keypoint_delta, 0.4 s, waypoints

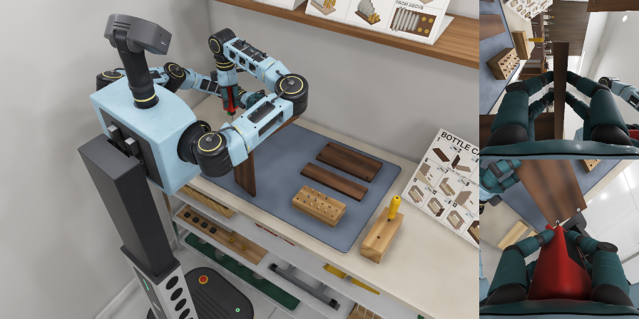R -100 862 1149, 1 100 -6, 19 -6 -98, 15, tips 21 -14 127, 19 17 129, -19 17 129, -19 -17 129. L 30 1011 1268, 66 -6 -75, -3 -100 5, 8, tips 19 12 130, 19 -12 130, -19 -13 130, -19 12 130. Base. Camera 1291, -6 71 71, 100 8 0

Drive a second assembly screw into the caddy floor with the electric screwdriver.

R501510499502498486498500515t497527484i500455465m500456465r500543467 L507500499492507492491491493t500469480i500545459m500545463r500455459 B500500500
